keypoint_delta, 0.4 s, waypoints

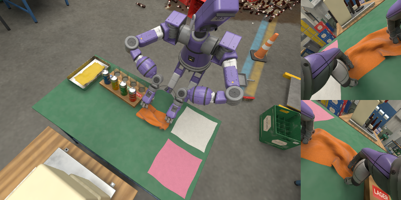R 49 1020 586, -1 100 -2, -61 -2 -79, 30, tips 15 18 124, 21 64 126, 4 62 125, -13 63 121. L 195 1020 490, -1 100 -2, 49 2 87, 37, tips 15 -13 124, 21 -64 126, 4 -65 126, -13 -66 122. Base. Camera 1035, 5 85 53, 100 -6 0

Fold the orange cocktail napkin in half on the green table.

R500502501492499489509500511t500510500i500497499m500493500r500493500 L500503500503500505499500497t500500500i500500500m500501500r500500500 B500500500
